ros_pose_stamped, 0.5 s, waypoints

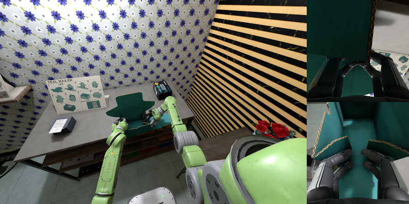R 570 -104 833, -1 71 -71, 100 2 0, 20, tips 18 -20 146, 18 16 145, -18 21 146, -18 -21 146. L 594 85 893, 84 -1 -54, -6 99 -12, 4, tips 18 14 145, 18 -6 143, -18 -4 146, -18 6 146. Base. Camera 106 -24 1524, 69 -20 -70, -28 -96 0
right_pose: {position: {x: 0.5700, y: -0.1035, z: 0.8325}, orientation: {x: -0.647, y: -0.660, z: -0.268, w: 0.271}}
right_gripper: {position: 0.0195}
right_thumb: {thumb_x: 0.0184, thumb_y: -0.0200, thumb_z: 0.1462}
right_index: {index_x: 0.0184, index_y: 0.0155, index_z: 0.1450}
right_middle: {middle_x: -0.0184, middle_y: 0.0208, middle_z: 0.1462}
right_ring: {ring_x: -0.0184, ring_y: -0.0210, ring_z: 0.1465}
left_pose: {position: {x: 0.5942, y: 0.0852, z: 0.8929}, orientation: {x: -0.054, y: 0.876, z: -0.037, w: 0.478}}
left_gripper: {position: 0.0044}
left_thumb: {thumb_x: 0.0178, thumb_y: 0.0142, thumb_z: 0.1455}
left_index: {index_x: 0.0184, index_y: -0.0062, index_z: 0.1432}
left_middle: {middle_x: -0.0184, middle_y: -0.0042, middle_z: 0.1459}
left_ring: {ring_x: -0.0184, ring_y: 0.0060, ring_z: 0.1460}
base: {forward: 0.0000, left: 0.0000, turn_left: 0.000}

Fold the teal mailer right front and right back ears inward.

right_pose: {position: {x: 0.5742, y: -0.0527, z: 0.8425}, orientation: {x: -0.658, y: -0.671, z: -0.238, w: 0.243}}
right_gripper: {position: 0.0255}
right_thumb: {thumb_x: 0.0189, thumb_y: -0.0211, thumb_z: 0.1459}
right_index: {index_x: 0.0184, index_y: 0.0210, index_z: 0.1465}
right_middle: {middle_x: -0.0184, middle_y: 0.0212, middle_z: 0.1461}
right_ring: {ring_x: -0.0184, ring_y: -0.0212, ring_z: 0.1464}
left_pose: {position: {x: 0.5922, y: 0.0859, z: 0.8732}, orientation: {x: -0.052, y: 0.886, z: -0.036, w: 0.459}}
left_gripper: {position: 0.0000}
left_thumb: {thumb_x: 0.0179, thumb_y: 0.0011, thumb_z: 0.1398}
left_index: {index_x: 0.0184, index_y: 0.0074, index_z: 0.1362}
left_middle: {middle_x: -0.0184, middle_y: 0.0198, middle_z: 0.1328}
left_ring: {ring_x: -0.0184, ring_y: -0.0167, ring_z: 0.1340}
base: {forward: -0.0001, left: 0.0002, turn_left: 0.000}
